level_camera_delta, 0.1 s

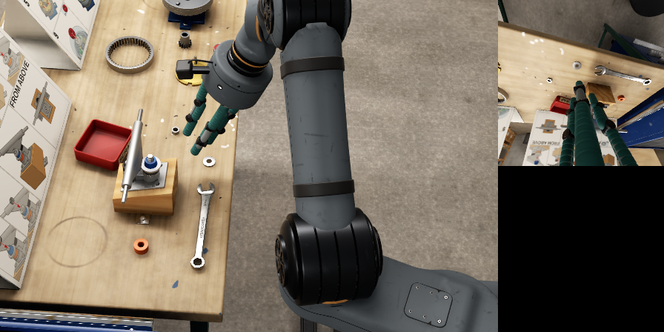R -41 989 865, -37 93 0, 75 30 -60, 33. Camera 1076, 4 77 63, 100 -5 0

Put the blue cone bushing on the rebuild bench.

R491484489505485514500
